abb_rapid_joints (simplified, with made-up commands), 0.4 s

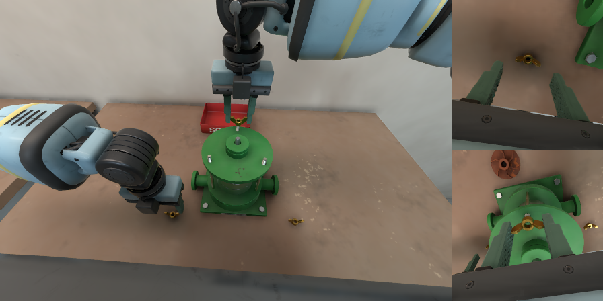R joints 139 11 -98 82 -69 89 -110, 508 -6 230, 1 0 -100, 0 -100 0, 39. L joints 121 46 -104 137 85 -81 91, 341 166 67, 0 0 -100, 0 -100 0, 62. Torso joints 403. Base. Camera 192 5 483, 64 4 -77, 6 -100 0
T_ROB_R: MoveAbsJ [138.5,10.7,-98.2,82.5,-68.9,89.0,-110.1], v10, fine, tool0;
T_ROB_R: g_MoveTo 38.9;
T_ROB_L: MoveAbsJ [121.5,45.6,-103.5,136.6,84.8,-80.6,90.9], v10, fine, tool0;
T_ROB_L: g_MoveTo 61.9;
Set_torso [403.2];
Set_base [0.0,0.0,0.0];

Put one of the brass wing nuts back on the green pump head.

T_ROB_R: MoveAbsJ [137.1,11.0,-98.9,83.5,-70.2,87.5,-109.6], v50, fine, tool0;
T_ROB_R: g_MoveTo 23.9;
T_ROB_L: MoveAbsJ [121.5,45.5,-103.5,136.6,84.9,-80.6,90.9], v10, fine, tool0;
Set_base [-0.1,-0.1,0.0];
